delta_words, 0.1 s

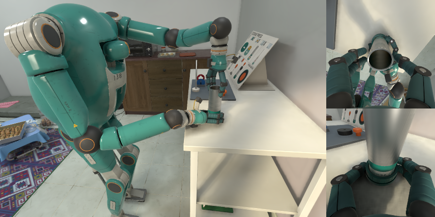R 199 409 674, 79 29 54, 59 -11 -80, 62, tips 0 -39 146, 12 37 146, -12 43 147. L 201 289 671, 0 100 -2, 18 -2 -98, 62, tips 0 40 145, 12 -39 146, -12 -39 146. Base. Camera 1205, -3 47 88, 100 7 0

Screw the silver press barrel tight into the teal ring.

R right 0 close 15t500505500i500500500m500492500 L right 0 close 6t500493500i500505500m500505500
